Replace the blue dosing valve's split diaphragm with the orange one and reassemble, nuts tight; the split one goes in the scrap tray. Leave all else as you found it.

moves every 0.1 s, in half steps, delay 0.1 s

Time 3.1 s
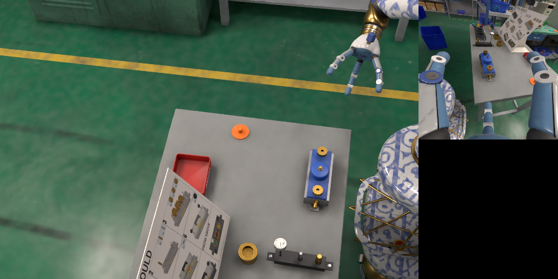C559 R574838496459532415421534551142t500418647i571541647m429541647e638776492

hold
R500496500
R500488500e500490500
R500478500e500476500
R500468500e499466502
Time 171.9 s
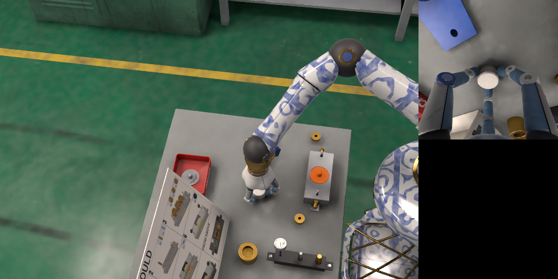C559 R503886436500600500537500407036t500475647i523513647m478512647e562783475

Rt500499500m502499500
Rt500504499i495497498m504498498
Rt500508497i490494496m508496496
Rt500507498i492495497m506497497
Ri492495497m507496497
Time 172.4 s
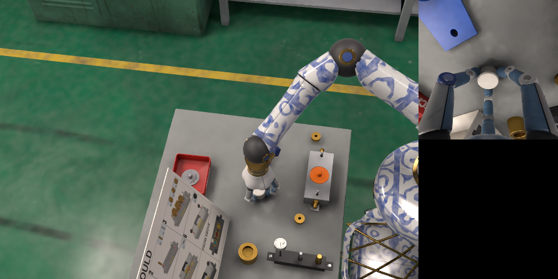C559 R503886436500600500537500407033t500476647i522513647m480512647e562783475

Rt500506498
hold
Rm506495497
R502496501
R502492501
R500484500
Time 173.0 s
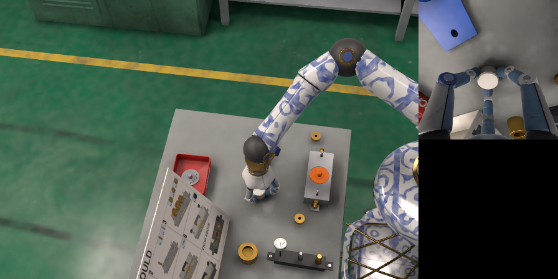C559 R503886436500600500537500407032t500476647i521513646m480511646e562783475

R500476500
R501464498500502506500e516476509
R501450498500506518500e531456513
R510438501501510527500i493494497e546432513
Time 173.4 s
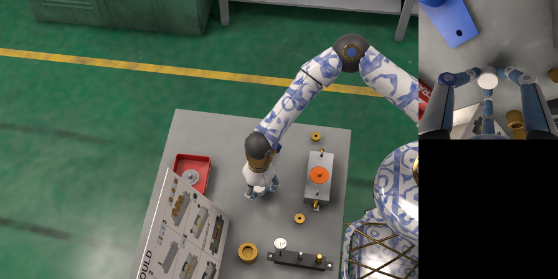C559 R503880436497600500536501407032t500476647i521513646m480511646e564779476

R523430504501512530500e559418511
R543440508501512527500e566418509
R563462512500512518500e567428507
R576482515499512510500t500507497e562444508
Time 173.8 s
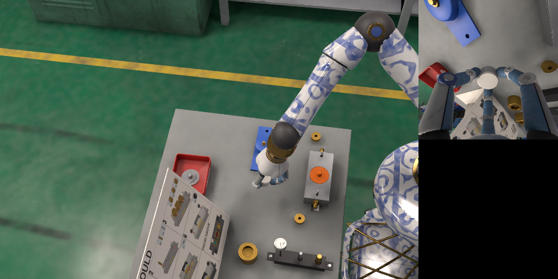C559 R509867437476597503527509404032t500476647i522512646m480511646e576763478

R584494516499512504500t500508496i491493496m508495496e556456506
R584498516498512496500t500509496m509494496
R581498516496510489500i490492495
R579500518496510483500t500509497
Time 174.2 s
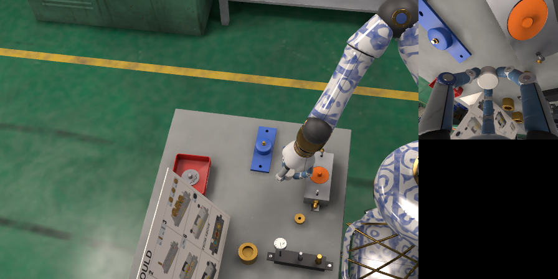C559 R526865440475597504518509402032t500476646i522512646m481511646e588753479

R579500518495512475500e537494516
R571502516495512469500e526506522
R559504514493512468500e515516523
R541506511495508475500
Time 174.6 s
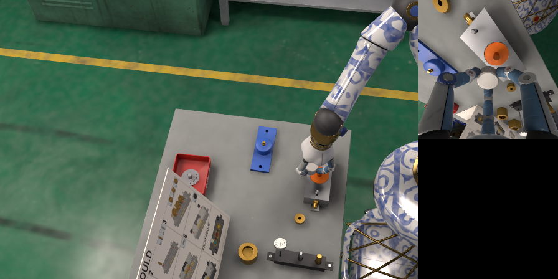C559 R543866444491600502511503401032t500476646i522511646m481511646e596750481

R525508505496504486500
R512508502
hold
hold
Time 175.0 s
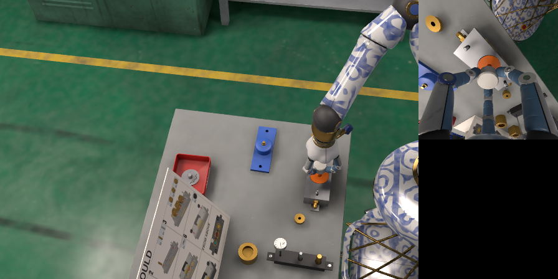C559 R548867445500600500508500400032t500476646i522511646m481511646e597752484

hold
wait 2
R500506497
R501512496t500510496m508493496
R500514497
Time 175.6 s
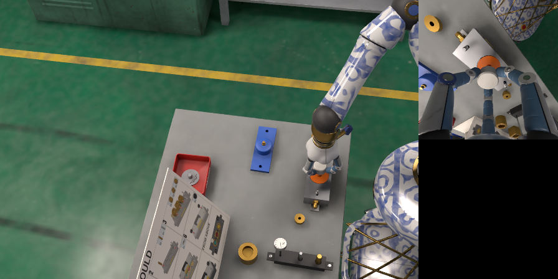C559 R548868444500600500508500400032t500476646i522511646m481511646e597753484

R501514498
R501516498
R500516500
R500514500
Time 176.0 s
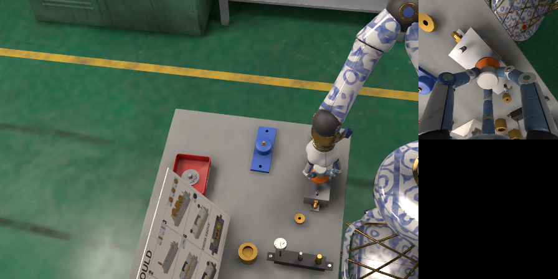C559 R548872444500600500508500400032t500476646i521511646m481511646e594754484

R500514500
R500514500
R500512500
R502510501
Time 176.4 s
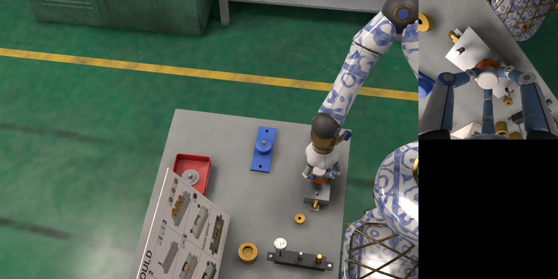C559 R548875444500600500508500400032t500476646i521511646m481511646e592756484

R500508500
R500506500
R500504500
hold
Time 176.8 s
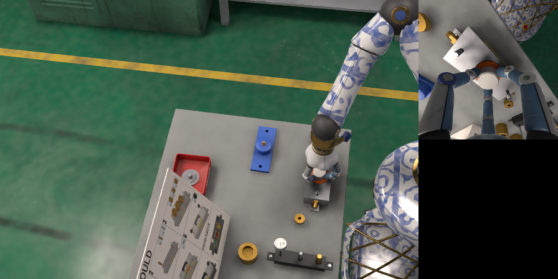C559 R548876444500600500508500400031t500476646i521512646m480511646e591757484

hold
Rt500507497i493495497m506495497
Rt500502499i497498499m502498499
Rt500499500i501500500m499500500
Rt500499500i501501500m499501500
Rt500498500i502501500m498501500
Rt500498500i502501500m498501500
Rt500494500i505503500m494504500
Rt500489500i510506500m487508500
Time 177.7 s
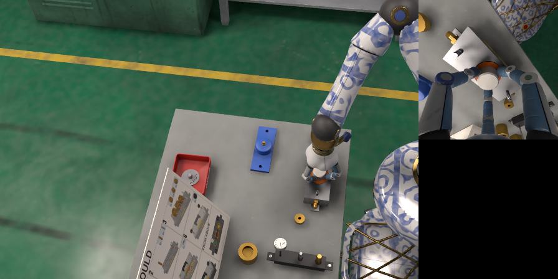C559 R548877444500600500508500400037t500473646i524513646m478512646e591757484

Rt500488500i512507500m483510500
Rt500492500m489507500
Ri504502500m497502500
Ri500501500
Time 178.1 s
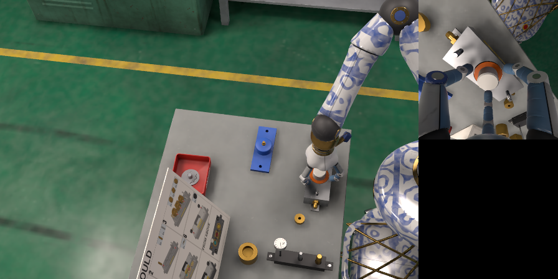C559 R548877444500600500508500400066t500460646i535520646m463521646e591757484

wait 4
R500498500
hold
R500498500
R500494500
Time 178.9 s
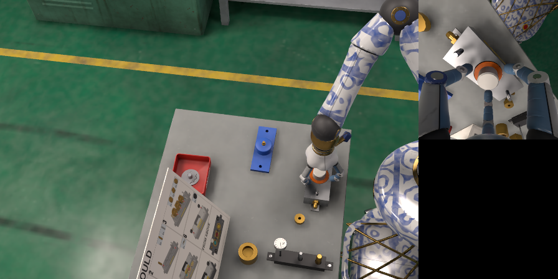C559 R548876444500600500508500400065t500460646i535520646m465520646e591757484

R500490500
R500480500
R500472500
R500464500e524482500
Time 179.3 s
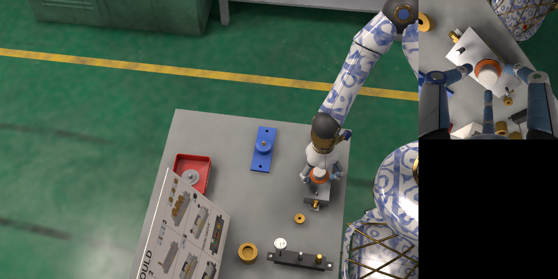C559 R548873444500600500508500400065t500460646i535520646m465520646e592756484

R500462500e524482500
R500466500e521484497
R500474500e517488496
R500484500e511494499
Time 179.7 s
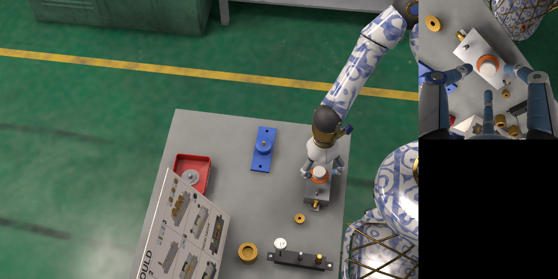C559 R548866444500600500508500400065t500460646i535520646m465520646e597751483

R499492502
hold
hold
hold
R492494506504500511500
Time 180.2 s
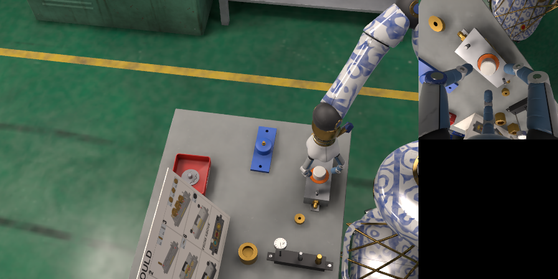C559 R548864444500600500508500400065t500460646i535520646m465520646e598751483

R481490516506500524500
R465494528509500529500
R448502540509500529500
R436506548509500529500e494502500
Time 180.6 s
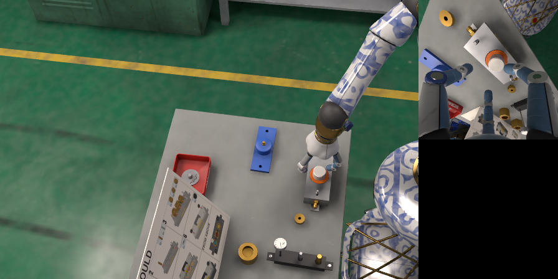C559 R543863448487599504508505400065t500460646i534520646m465520646e601747480

R433508551509500526500e491512508
R433508551507500516500e481522513
R430508551505502507500e474530518
R429508555501502493500e466544524
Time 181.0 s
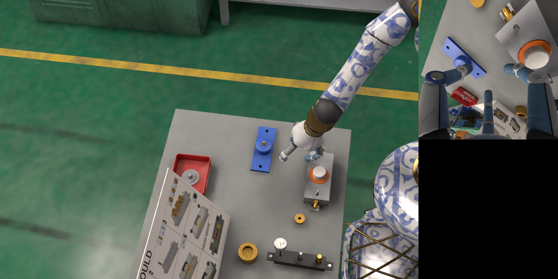C559 R529865458471595509507512401065t500460646i534520646m465520646e599749482

R428510554496500480500e457562529
R430518551492500472500e447578528
R435528545491500471500
R453536533489500472500
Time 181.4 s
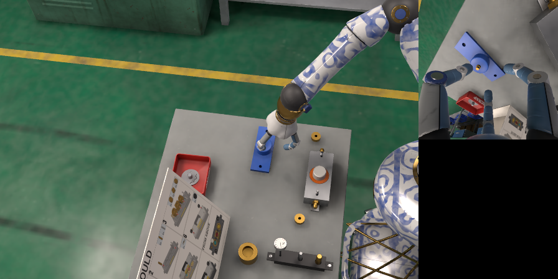C559 R515867470483598507507508401065t500460646i534520646m465520646e590762488

R473540519491500477500
R488534508495502485500
R496522502
R500510500
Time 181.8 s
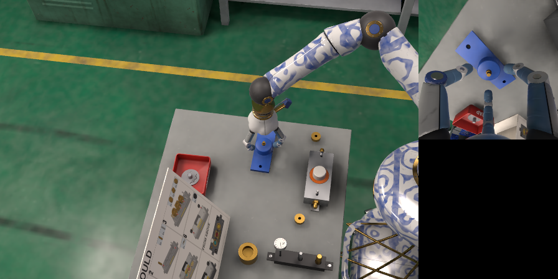C559 R508875474500600499508499400065t500460646i534520646m465520646e580776489

R502504501
hold
hold
hold
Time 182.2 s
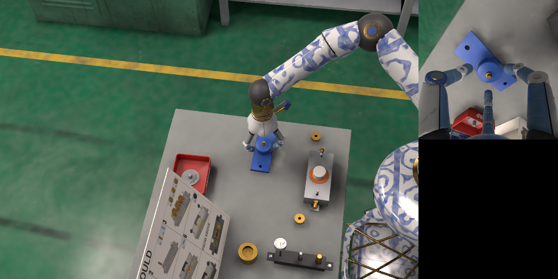C559 R508877474500600500507500400065t500460646i534520646m465520646e579777489

R500510500
R500520500
R500524500
R500522500
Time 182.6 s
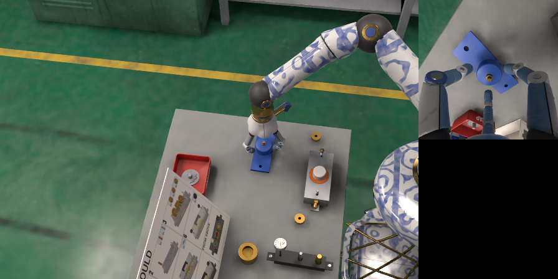C559 R508879474500600500507500400065t500460646i534520646m465520646e579778489

R500518500
R498514499
R501510498
R501506498
